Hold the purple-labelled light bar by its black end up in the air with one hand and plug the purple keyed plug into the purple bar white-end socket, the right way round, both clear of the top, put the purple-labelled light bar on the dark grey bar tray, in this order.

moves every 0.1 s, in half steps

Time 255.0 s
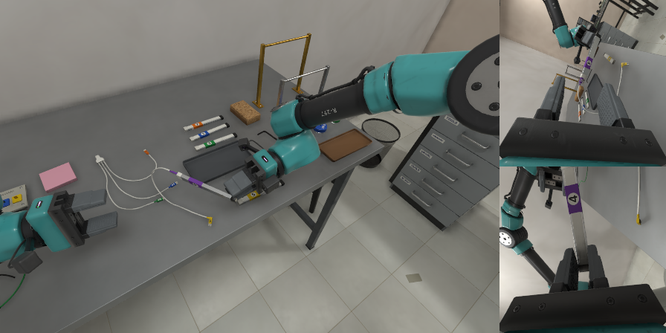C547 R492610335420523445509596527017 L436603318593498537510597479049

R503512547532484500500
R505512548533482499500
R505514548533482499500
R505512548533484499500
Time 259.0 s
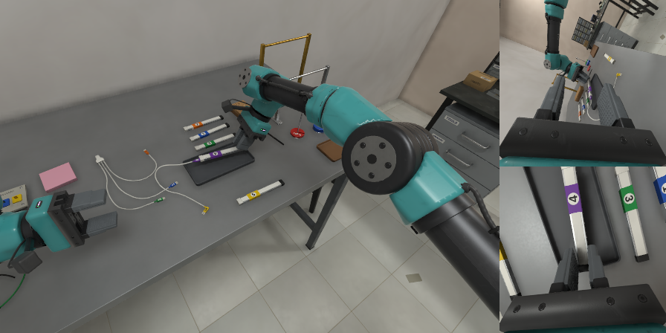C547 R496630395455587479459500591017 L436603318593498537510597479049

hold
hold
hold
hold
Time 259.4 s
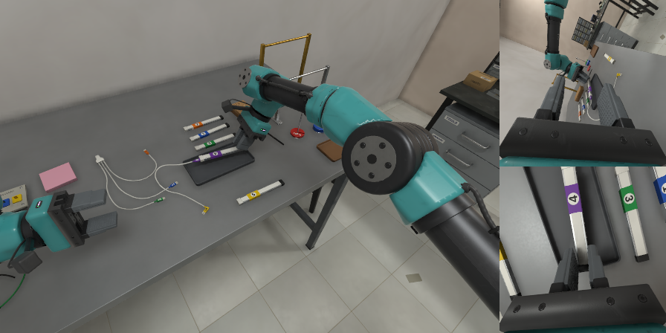C547 R496630395455587479459500591017 L436603318593498537510597479049

hold
hold
R495508496
R493516493
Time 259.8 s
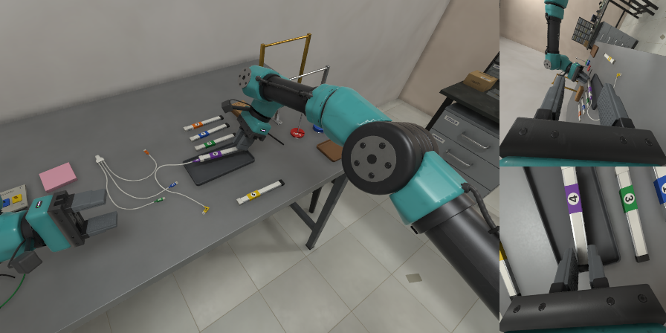C547 R496630394455587480459500591017 L436603318593498537510597479049

R494520495
R498516497
R500516500
R500512500
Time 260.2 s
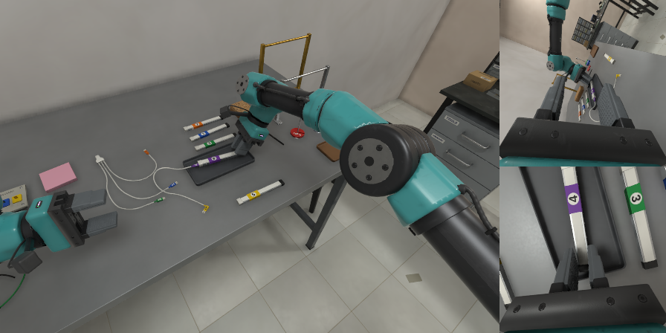C547 R495634394455587479459500591017 L436603318593498537510597479049

R500508500
R500504500
hold
hold
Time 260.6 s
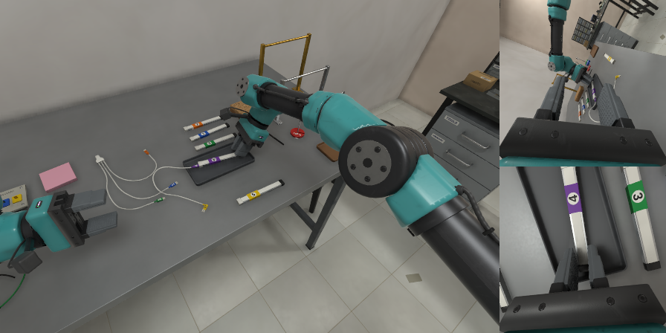C547 R495635394454587479459500591017 L436603318593498537510597479049

hold
R500502500
R500506500502500499517
hold
hold
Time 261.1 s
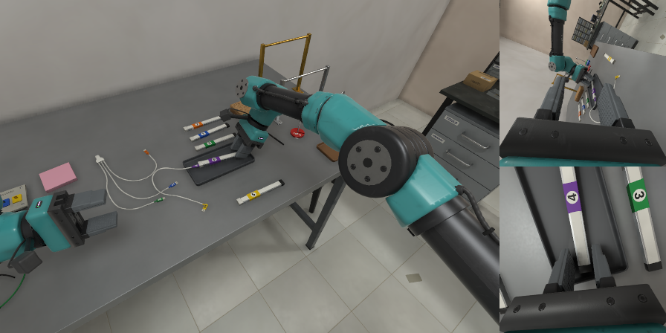C547 R495636394455587480459500591032 L436603318593498537510597479049

hold
R500496500
R500476500
R503456500500500500505
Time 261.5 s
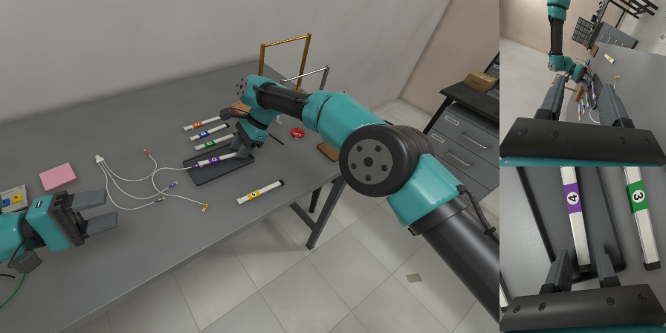C547 R495635394455587480459500591034 L436603318593498537510597479049

R510442498
R521442492500500500510
R535436487
R547436484499500498515
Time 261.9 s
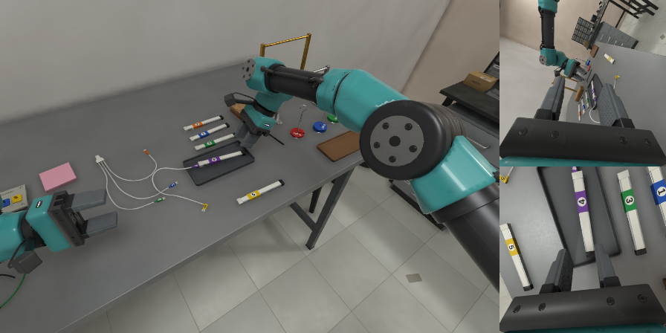C547 R500621392455587480459499591036 L436603318593498537510597479049

R553434482
R551440481498500501505
R535458487
R517482496
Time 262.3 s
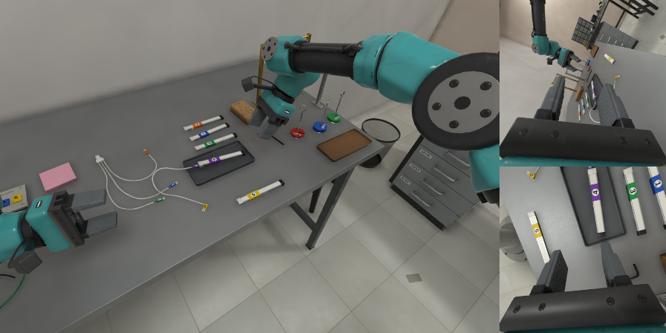C547 R510609389454587480459500591050 L436603318593498537510597479049

R504496499
hold
R500500500
hold
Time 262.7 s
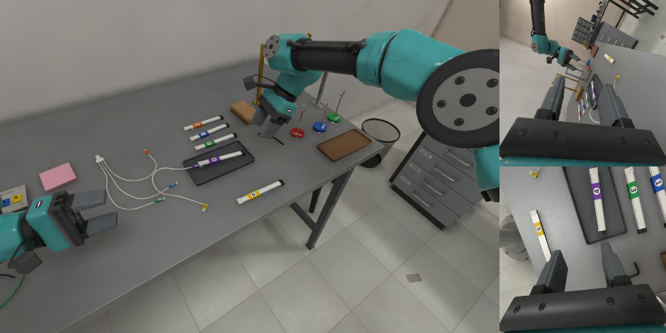C547 R510609388455587480459500591050 L436603318593498537510597479049

hold
hold
hold
hold
